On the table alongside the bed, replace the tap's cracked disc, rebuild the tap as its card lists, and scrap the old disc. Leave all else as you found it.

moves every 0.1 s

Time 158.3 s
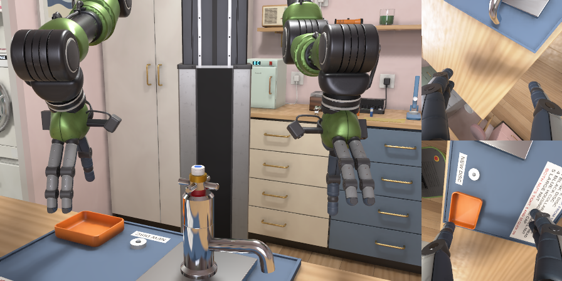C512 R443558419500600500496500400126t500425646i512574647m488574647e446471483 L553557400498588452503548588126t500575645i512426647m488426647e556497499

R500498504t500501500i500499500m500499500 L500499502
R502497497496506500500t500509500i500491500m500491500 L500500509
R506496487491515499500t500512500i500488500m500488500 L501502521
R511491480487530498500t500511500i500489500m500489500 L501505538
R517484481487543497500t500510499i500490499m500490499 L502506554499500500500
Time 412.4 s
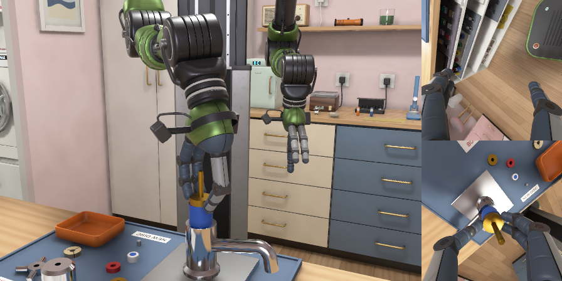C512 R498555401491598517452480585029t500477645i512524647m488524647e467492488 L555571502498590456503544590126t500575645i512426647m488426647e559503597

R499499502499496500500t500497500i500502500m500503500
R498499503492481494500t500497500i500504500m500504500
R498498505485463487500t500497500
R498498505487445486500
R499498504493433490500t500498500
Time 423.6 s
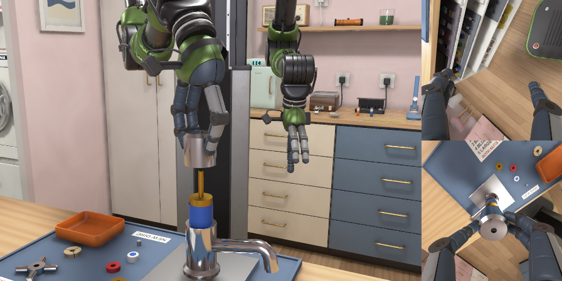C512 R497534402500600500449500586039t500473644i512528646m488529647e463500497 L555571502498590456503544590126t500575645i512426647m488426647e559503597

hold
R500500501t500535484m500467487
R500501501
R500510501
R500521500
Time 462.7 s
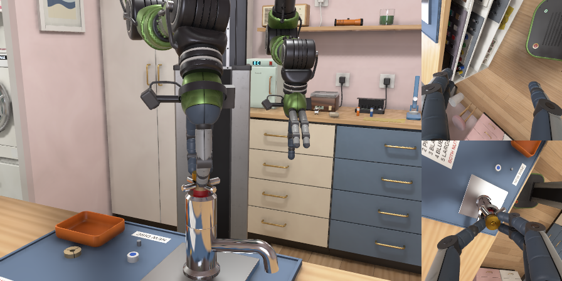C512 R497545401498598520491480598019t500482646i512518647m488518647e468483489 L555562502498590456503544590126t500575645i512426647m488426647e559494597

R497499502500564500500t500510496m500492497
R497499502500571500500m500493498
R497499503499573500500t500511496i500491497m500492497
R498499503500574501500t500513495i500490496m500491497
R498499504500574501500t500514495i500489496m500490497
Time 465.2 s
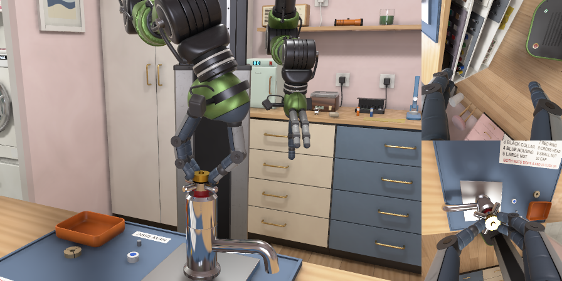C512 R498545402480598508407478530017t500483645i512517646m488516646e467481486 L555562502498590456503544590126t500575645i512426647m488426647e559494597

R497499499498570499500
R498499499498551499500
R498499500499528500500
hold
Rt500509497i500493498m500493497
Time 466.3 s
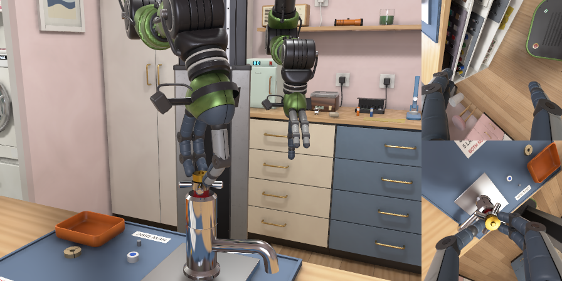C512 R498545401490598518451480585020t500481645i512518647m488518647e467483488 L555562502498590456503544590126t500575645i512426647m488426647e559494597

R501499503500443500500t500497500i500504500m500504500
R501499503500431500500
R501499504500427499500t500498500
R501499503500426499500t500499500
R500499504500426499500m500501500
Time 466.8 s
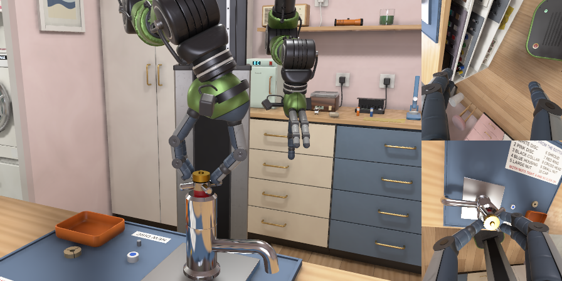C512 R498545402479598501402479503027t500477645i512522647m488521647e467480485 L555562502498590456503544590126t500575645i512426647m488426647e559494597

R500499503500426499500
R499499504500426499500
R498499503500426499500t500499500
R498499503500426500500
R498499503500426500500
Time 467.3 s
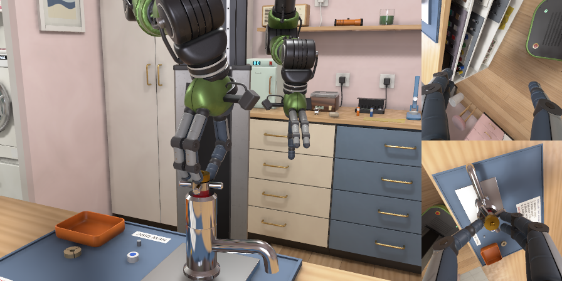C512 R498545402489598481450479416029t500476645i512522647m488522647e468473480 L555562502498590456503544590126t500575645i512426647m488426647e559494597

R498499503501426500500
R497499502501426500500
R497498501501426500500
R496499501500426501500
R497499501500426501500
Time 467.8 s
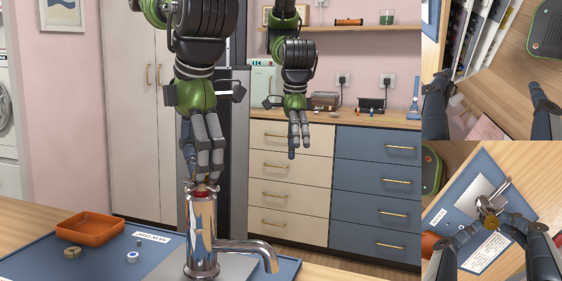C512 R497545402511598482549479415029t500476645i512522647m488522647e471469477 L555562502498590456503544590126t500575645i512426647m488426647e559494597

R497499501500426501500
R498499500500426501500
R498499499500426501500
R499499499500426501500
R499499499500426501500
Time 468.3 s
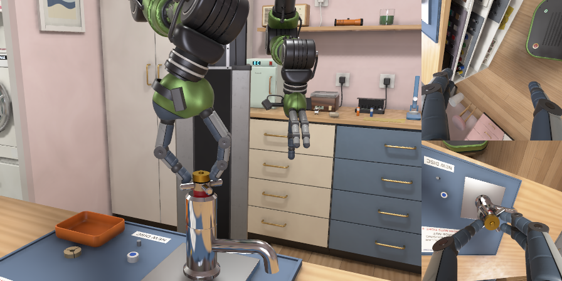C512 R497545401521598500598479501029t500476645i512522647m488522647e472474481 L555562502498590456503544590126t500575645i512426647m488426647e559494597

R500499499500426500500
R500499499500426500500
R500499499499426500500
R501499500499426500500
R501499500499426500500
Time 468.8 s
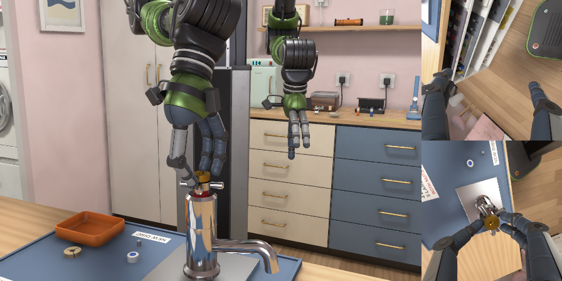C512 R497545401510598519546479586029t500476645i512522647m488522647e470480487 L555562502498590456503544590126t500575645i512426647m488426647e559494597

R502499500499426500500
R501499500499439500500
R500499500498461500500
R499499500
hold
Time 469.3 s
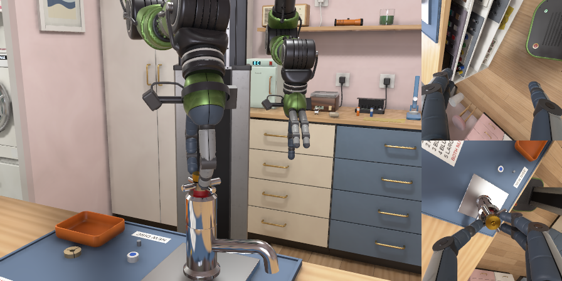C512 R498545401497598520484480597029t500476645i512522647m488522647e468483488 L555562502498590456503544590126t500575645i512426647m488426647e559494597

hold
hold
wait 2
R499499502500501500500t500505500i500494500m500494500
R499499502500502500500
R499499501500503500500m500494500
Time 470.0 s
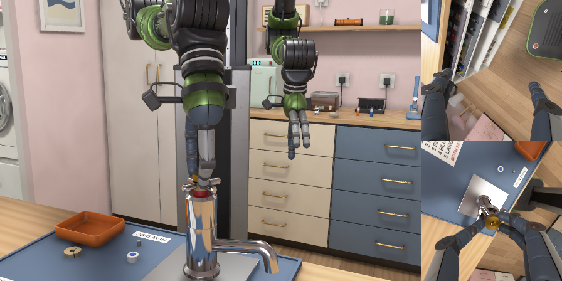C512 R498545401497598520485480597021t500480645i512519647m488518647e468483489 L555562502498590456503544590126t500575645i512426647m488426647e559494597

R499499501500504500500t500505500i500499499m500499499
R500499501500504500500t500503499i500497499m500497499
R499500501500507500500t500508497i500492497m500492497
R498500501501526500500t500512495i500488496m500488496
R497499502501547500500t500513495
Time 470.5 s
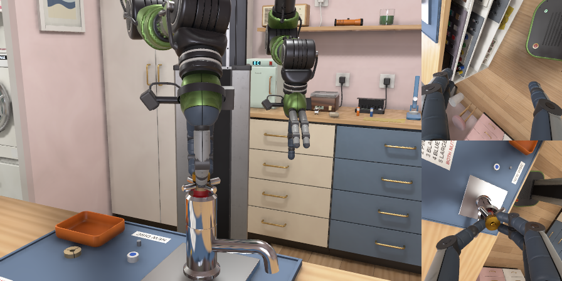C512 R497545401501598521502479598017t500482645i512517646m488517646e468483488 L555562502498590456503544590126t500575645i512426647m488426647e559494597

R497499502500564500500t500510496i500491497m500490497
R497499502500571500500t500508497i500493498m500492498
R497499503499573500500t500510496i500492497m500491497
R497499503500574501500t500512496i500491497
R498499504500574501500t500513495i500490497m500489496
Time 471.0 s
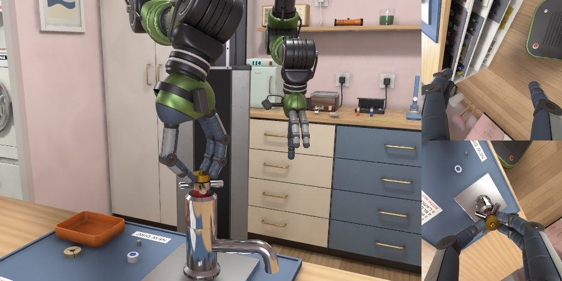C512 R497545401518598510584479551017t500482645i512516646m488516647e471480486 L555562502498590456503544590126t500575645i512426647m488426647e559494597

R499499504501574501500
R499499504500574500500
R500499504500574500500
R500499504500574500500
R501499504501573500500
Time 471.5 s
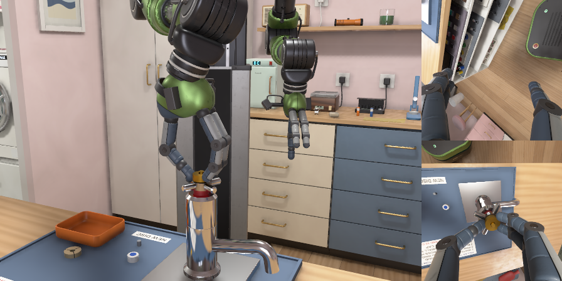C512 R497545402519598491590479461017t500482645i512516646m488516647e472473480 L555562502498590456503544590126t500575645i512426647m488426647e559494597

R501499503501573500500
R501499503501573500500
R502499502501574500500
R502499502500574499500
R502499501500574499500
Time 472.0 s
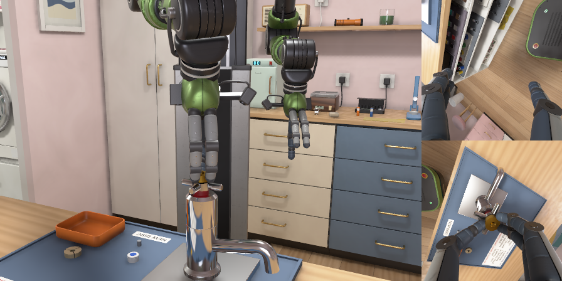C512 R498545402500598479500479402017t500482645i512516646m488516647e471469477 L555562502498590456503544590126t500575645i512426647m488426647e559494597

R502499501500574499500
R502499500500574499500
R501499500500574499500
R501499499500573499500
R501499499500573499500
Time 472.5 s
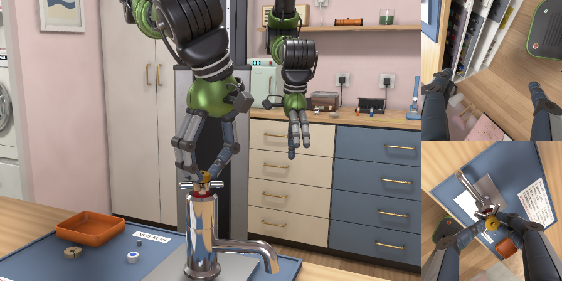C512 R498545402482598489415479452017t500482645i512516646m488516647e468475481 L555562502498590456503544590126t500575645i512426647m488426647e559494597

R500499499500573499500
R499499499500574499500
R499499499500574500500
R499499499500574500500
R498499499500573500500
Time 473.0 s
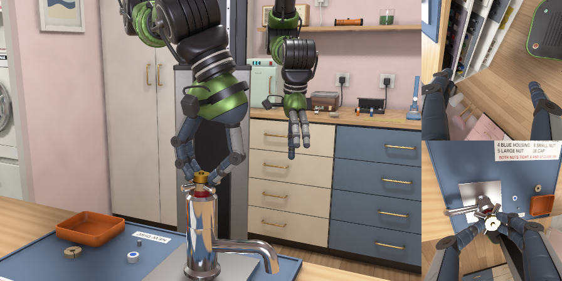C512 R498545401482598511416479550017t500482645i512516647m488516647e467481486 L555562502498590456503544590126t500575645i512426647m488426647e559494597

R498499499499569500500
R498499500499550500500
R499499500499528500500
hold
R500499501
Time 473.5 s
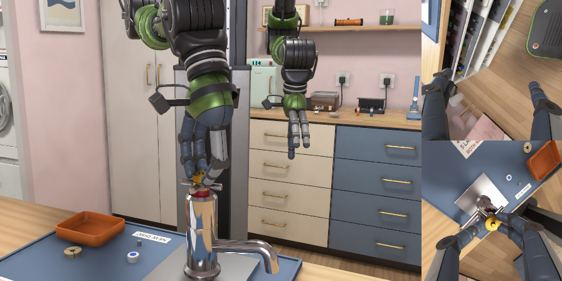C512 R498545401491598518455480587017t500482644i512516647m488516647e467483488 L555562502498590456503544590126t500575645i512426647m488426647e559494597

hold
hold
R500499501500498500500t500506498i500495498m500494498
R500499502500494500500t500499500i500499500m500499500
R500499502500474500500t500498500i500501500m500501500
R501499503500452500500t500497500i500502500m500503500
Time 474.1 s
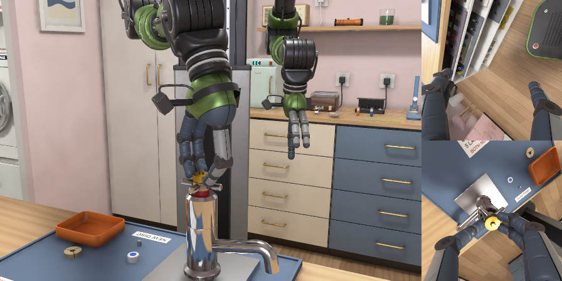C512 R498545401488598517442479579021t500480645i512518647m488517647e467483488 L555562502498590456503544590126t500575645i512426647m488426647e559494597

R501499503500435500500t500497500i500503500m500504500
R501499503500429499500
R500499503500427499500i500503500m500503500
R500499504500426499500t500501500i500503500
R500499504500425499500t500500501m500502500
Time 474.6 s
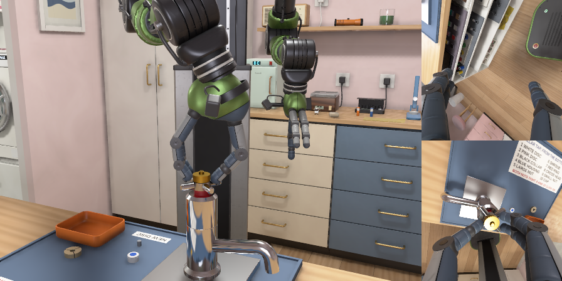C512 R498545402479598498403479493027t500478645i512522647m488522647e467479484 L555562502498590456503544590126t500575645i512426647m488426647e559494597

R500499504500425499500
R499499504500426500500
R498499503500426500500t500499500
R498499503500426500500
R497499503501426500500
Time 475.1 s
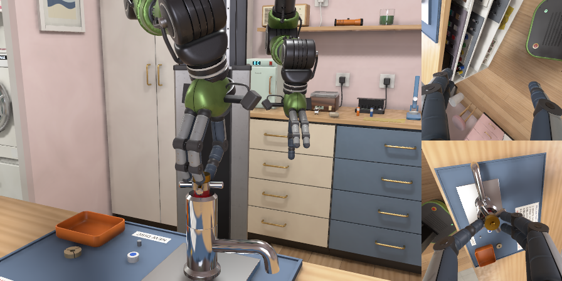C512 R498545402491598480460478411029t500477646i512523647m488523647e469473479 L555562502498590456503544590126t500575645i512426647m488426647e559494597

R497499502501426500500
R497499502501426500500
R497499501500426500500
R497499501500426500500
R497499501500426501500
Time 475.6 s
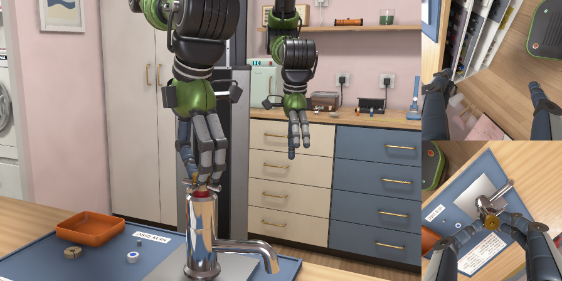C512 R497545402513598483558478421029t500476646i512523647m488523647e472469478 L555562502498590456503544590126t500575645i512426647m488426647e559494597

R497499500500426501500
R498499500500426501500
R498499499500426501500
R499499499500426501500
R499499499500426501500
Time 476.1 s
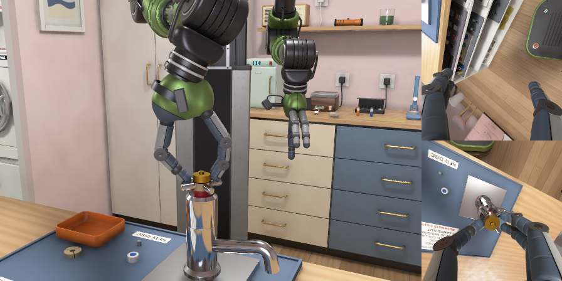C512 R497545401521598503597479512029t500476646i512523647m488523647e472474482 L555562502498590456503544590126t500575645i512426647m488426647e559494597

R500499499499426501500
R500499499499426500500
R501499500499426500500
R501499500499426500500
R502499500499426500500
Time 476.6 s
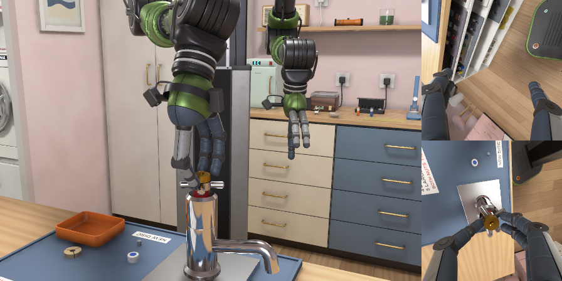C512 R497545401508598520536479591029t500476646i512523647m488523647e470481487 L555562502498590456503544590126t500575645i512426647m488426647e559494597

R501499500499430500500
R500499500499450500500
R499499500499473500500
hold
hold
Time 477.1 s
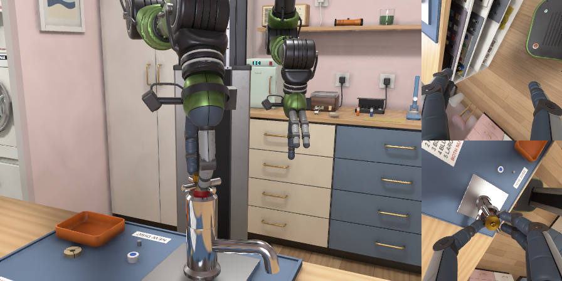C512 R498545401496598520484480597029t500476646i512523647m488523647e468483488 L555562502498590456503544590126t500575645i512426647m488426647e559494597

hold
R500499501
hold
hold
hold
R499500501500501500500t500505500i500494500m500494500
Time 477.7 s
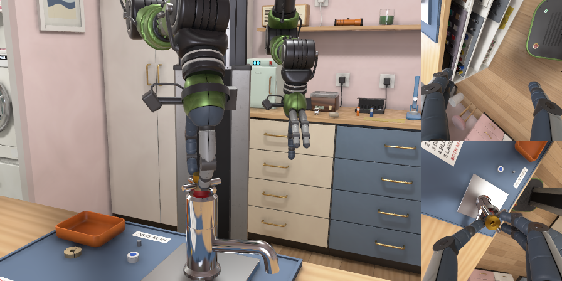C512 R498545401497598520484480597029t500476646i512523647m488523647e468483488 L555562502498590456503544590126t500575645i512426647m488426647e559494597

R499500501500502500500
R499499501500503500500t500505500i500494500m500494500
R499499501500503500500t500505500i500494500
R499499501500504500500t500503499i500497499m500496499
R499499501500507500500t500508497i500493497m500492497
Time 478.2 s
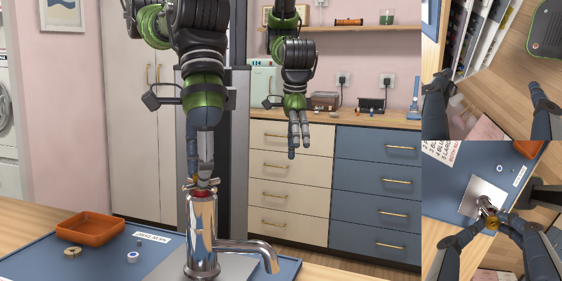C512 R498545401497598520488480597020t500481646i512517647m488518647e468482488 L555562502498590456503544590126t500575645i512426647m488426647e559494597

R498499502500526500500t500513494i500489495m500488495
R497499502500547500500t500514494
R497499502500564500500i500489496m500488496
R497499503500571500500t500514495
R497498503499574500500
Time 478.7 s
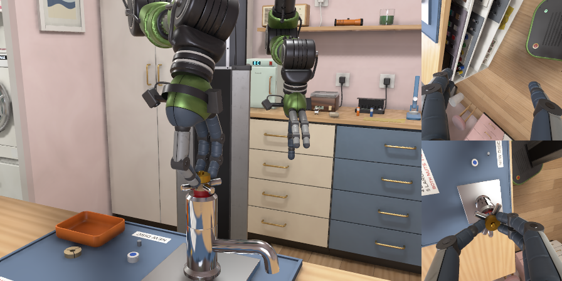C512 R497546401512598517555479581017t500482645i512516646m488517647e470481487 L555562502498590456503544590126t500575645i512426647m488426647e559494597

R497499504500574501500
R498499504500574501500
R499498504500574501500
R499498504500574500500
R499499504500574500500t500512495i500492497m500489496
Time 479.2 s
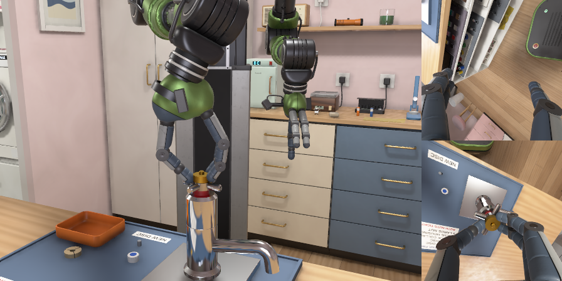C512 R497546402521598497597479491017t500482645i512515646m488517647e472475483 L555562502498590456503544590126t500575645i512426647m488426647e559494597

R500498503501573500500t500514495i500491497m500488496
R500499503501573500500
R501498503501573500500i500490497
R501498503500574500500
R501499502500574500500
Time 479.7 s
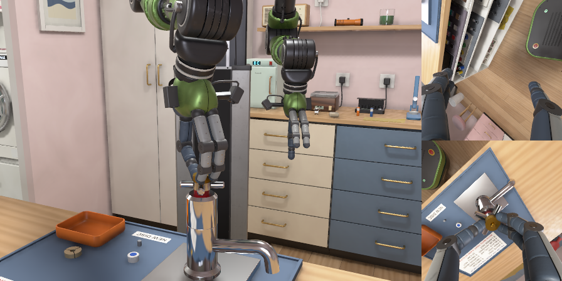C512 R497546402508598481541479411017t500482645i512516647m488517647e472469478 L555562502498590456503544590126t500575645i512426647m488426647e559494597

R501499502500574499500
R502499501500574499500
R502499501500574499500
R501499500500574499500
R501499500500574499500
